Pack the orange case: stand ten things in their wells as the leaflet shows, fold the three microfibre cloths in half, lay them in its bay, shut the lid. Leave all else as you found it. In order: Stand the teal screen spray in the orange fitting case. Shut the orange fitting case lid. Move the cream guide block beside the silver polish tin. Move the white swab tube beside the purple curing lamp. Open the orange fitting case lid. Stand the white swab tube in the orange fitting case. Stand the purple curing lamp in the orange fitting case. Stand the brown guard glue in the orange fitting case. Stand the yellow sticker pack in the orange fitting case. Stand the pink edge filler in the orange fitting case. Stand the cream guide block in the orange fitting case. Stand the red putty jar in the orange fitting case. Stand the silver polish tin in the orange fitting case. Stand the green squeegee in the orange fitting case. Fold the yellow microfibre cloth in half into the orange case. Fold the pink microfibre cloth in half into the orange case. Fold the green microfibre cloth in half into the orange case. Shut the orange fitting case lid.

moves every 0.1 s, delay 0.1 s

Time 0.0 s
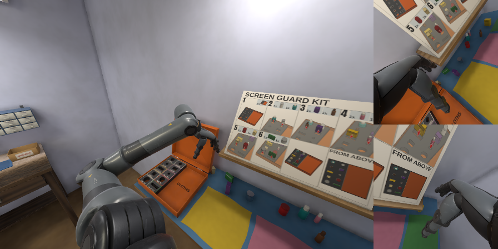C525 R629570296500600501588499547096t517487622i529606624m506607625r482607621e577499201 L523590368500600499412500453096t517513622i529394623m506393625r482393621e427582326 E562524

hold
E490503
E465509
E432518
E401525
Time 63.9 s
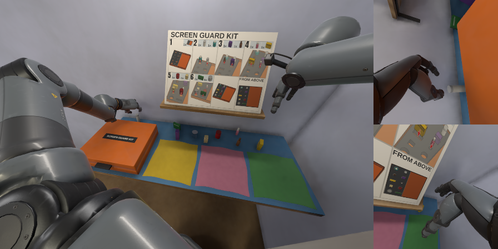C543 R582561349500600501557499582096t517487622i529606623m506607625r482607621e580491240 L412624418483580558410511458024t516482624i526425625m506457575r487460566e413532315 E535542

Re503494502 L489518526e457585487
Re503493502 Le457585488
L500500500500500500500
hold
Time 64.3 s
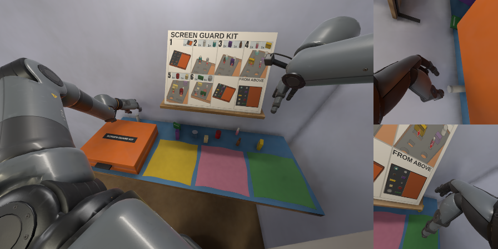C542 R583561349500600501557499582096t517487622i529606623m506607625r482607621e580491240 L412624418483580558410511458024t516482624i526425625m506457575r487460566e413532315 E535542

hold
hold
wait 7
L500498501
L500494502501501500500
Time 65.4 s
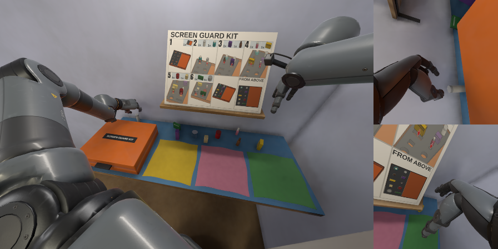C543 R582561349500600501557499582096t517487622i529606623m506607625r482607621e580491240 L412624418483580557410511458024t516482624i526425625m506457575r487460566e413532315 E535542

L500489503502502499500e493501495
L500484504503503499500e488503492
L499480505503503499500e486503490
L497478505504503498500e485505489
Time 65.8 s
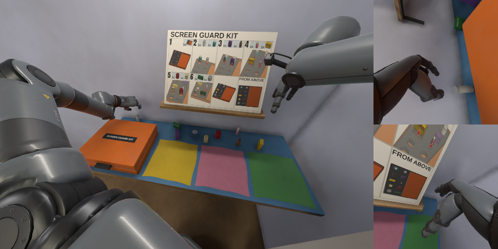C543 R582561349500600501557499582096t517487622i529606623m506607625r482607621e580491240 L412618420486578561409513462024t516482624i526425625m506457575r487460566e410532313 E535542

L496478504504503498500e483508487
L495479503504504499500
L494481501504504500500
L493485499503503500500e481519484
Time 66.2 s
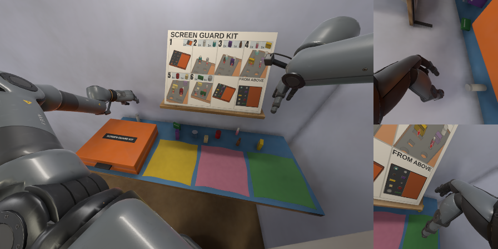C543 R582561349500600501557499582096t517487622i529606623m506607625r482607621e580491240 L411609422491575566407517467024t516482624i526425625m506457575r487460566e404535307 E535542

L491490498503502500500e482523485
L492497497e485526487
L494504497501501500500e488529489
L495510497501500501500e491530492
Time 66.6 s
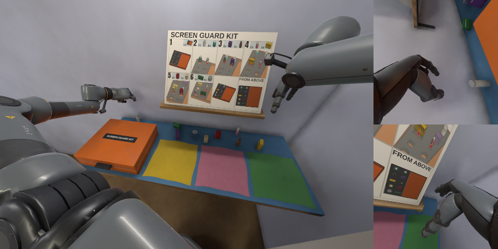C542 R583561349500600501557499582096t517487622i529606623m506607625r482607621e580491240 L407606421492572569406518470024t516482624i526425625m506457575r487460566e395548300 E535542

L497515497500500501500e493530494
L499518497499499501500e497532494
L501521498498499501500e500530498
L503522499498499501500e502527500
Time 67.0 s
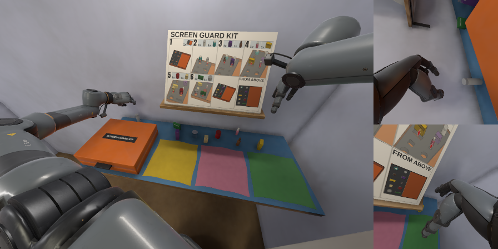C542 R582561349500600501557499582096t517487622i529606623m506607625r482607621e580491240 L407614420490573568406516469024t516482624i526425625m506457575r487460566e393561298 E535542

L505521499498499501500e503522501
L506519499498499501500e504520500
L506515500498499501500e505518501
L505511500e503511502
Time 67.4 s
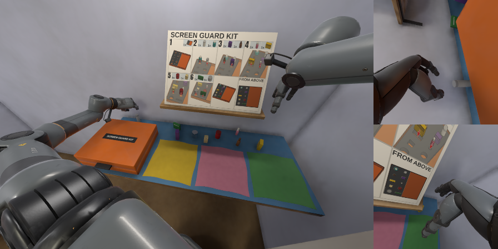C543 R582561349500600501557499582096t517487622i529606623m506607625r482607621e580491240 L409623420488575565407514467024t516482624i526425625m506457575r487460566e395571298 E535542

L503506500499499500500e501504501
Le501504500
hold
L500500499
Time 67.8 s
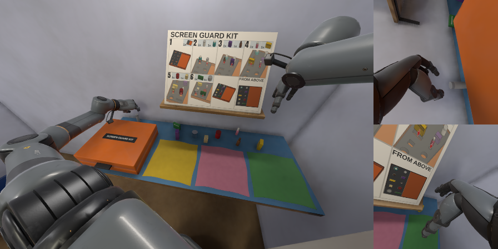C543 R582561349500600501557499582096t517487622i529606623m506607625r482607621e580491240 L410624420488575565407514466024t516482624i526425625m506457575r487460566e396573298 E535542

hold
Re500493502
L500502501
L500506503
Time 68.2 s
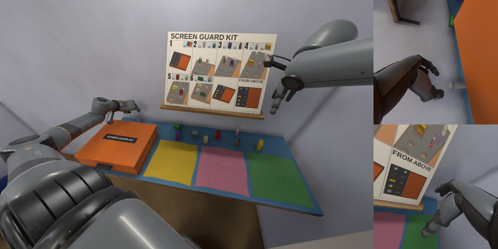C542 R582563349500600501557499582096t517487622i529606623m506607625r482607621e580491241 L410627420488575564407514466024t516482624i526425625m506457575r487460566e396574299 E535542

L500511505
L500513507
L499515508
L499516507500501500500
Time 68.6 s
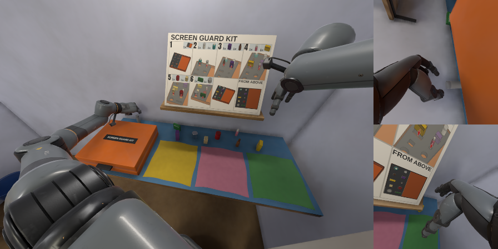C543 R582563349500600501557499582096t517487622i529606623m506607625r482607621e580491240 L410632423488575565407514466024t516482624i526425625m506457575r487460566e400579302 E535542

L500516507
L500516507
L500514506
L500512504
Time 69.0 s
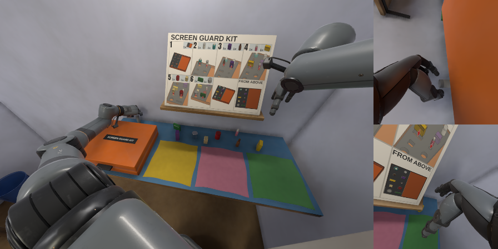C543 R582563349500600501557499582096t517487622i529606623m506607625r482607621e580491240 L410639426489575565407514467024t516482624i526425625m506457575r487460566e406584307 E535542

L500509503
L500505502
L500502501
L500501500
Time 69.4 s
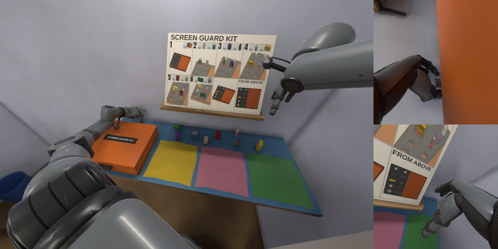C543 R582563349500600501557499582096t517487622i529606623m506607625r482607621e580491240 L410642427488575565407514467024t516482624i526425625m506457575r487460566e408585309 E535542

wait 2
Lt501498500i500503500
Lt500495500i499506500
hold
Lt500495500i499506500
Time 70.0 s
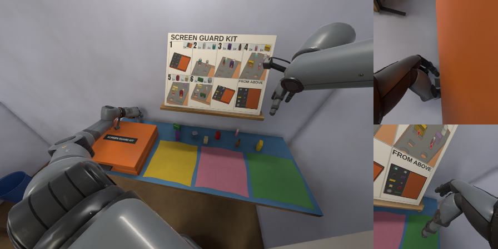C543 R582563349500600501557499582096t517487622i529606623m506607625r482607621e580491240 L410642427488575565407514467019t517479624i526429625m506457575r487460566e408585309 E535542

Lt500496500i499506500
Lt500496500i499506500
Lt500496500i499507500
Lt500496500i499507500
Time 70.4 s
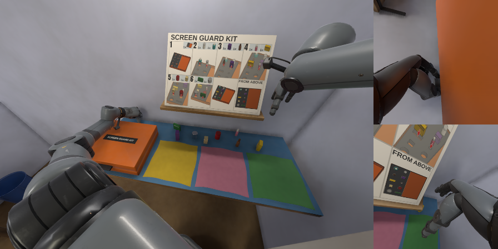C543 R582563349500600501557499582096t517487622i529606623m506607625r482607621e580491240 L410642427488575565407514467011t516474624i525436626m506457575r487460566e408585309 E535542

Lt501499500i500503499
Lt501495498i500506497m500500499r500500499
Lt501491498i499508497m500500497r500500497
hold
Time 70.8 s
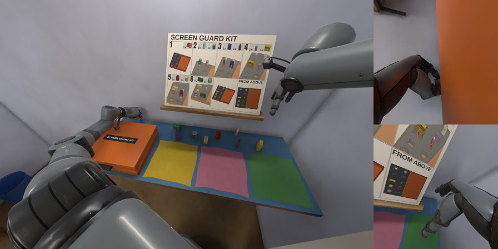C543 R582563349500600501557499582096t517487622i529606623m506607625r482607621e580491240 L410642427488575565407514467010t516474623i525438625m506457574r487460565e408585309 E535542

Lt501491498m500500497r500500497
Li499508497m500500497r500500497
Lm500500497
Lm500500497r500500497
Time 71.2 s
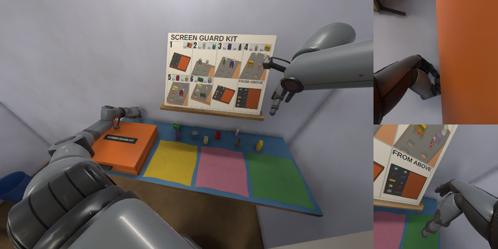C543 R582563349500600501557499582096t517487622i529606623m506607625r482607621e580491240 L410642427488575565407514467009t516473623i525438625m506456570r487460561e408585309 E535542

L502496496
L504492492m500500497r500499497
L507491489500502500500
L512493489500504500500
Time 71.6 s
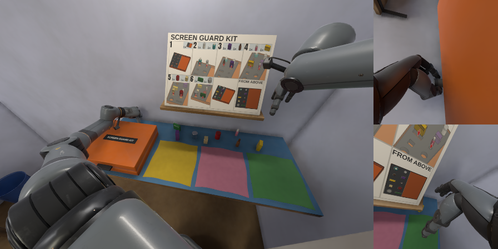C543 R582563349500600501557499582096t517487622i529606623m506607625r482607621e580491240 L411640424489575565406514468009t516473623i525438625m506456566r487459558e404583305 E535542

L518496490500507500500m500499498r500499498
L523498491500509500500
L528499491500510500500
L531499491500510500500
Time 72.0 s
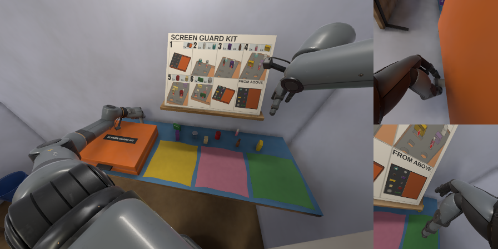C543 R582563349500600501557499582096t517487622i529606623m506607625r482607621e580491240 L422639420497575566403514480009t516473623i525438625m506455565r487458556e402582303 E535542

L531500491500510500500
L531500491500510500500
L531500491500510500500
L531499491500510500500
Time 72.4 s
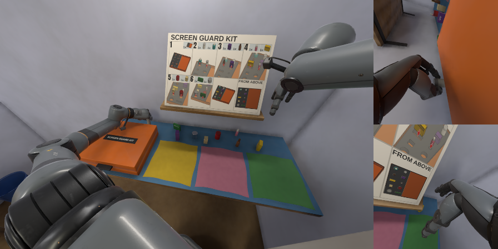C542 R582563349500600501557499582096t517487622i529606623m506607625r482607621e580491241 L436639416506575565401513494009t516473623i525438625m506455564r487458556e402582303 E535542

L531499491500509499500
L532500491500508499500
L533500490499508500500
L532499490499508500500
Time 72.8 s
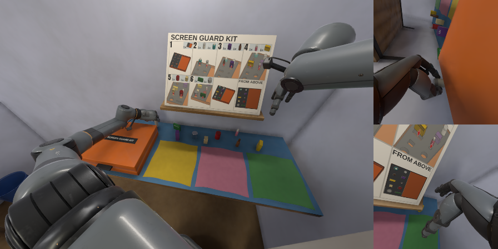C543 R582563349500600501557499582096t517487622i529606623m506607625r482607621e580491240 L448639413514575564401514505009t516473623i525438625m506455564r487458556e403582304 E535542

L529499490500509500500
L527500490500509500500
L522500489500507500500t503492499m500500499r500499500
L519500486500505499500
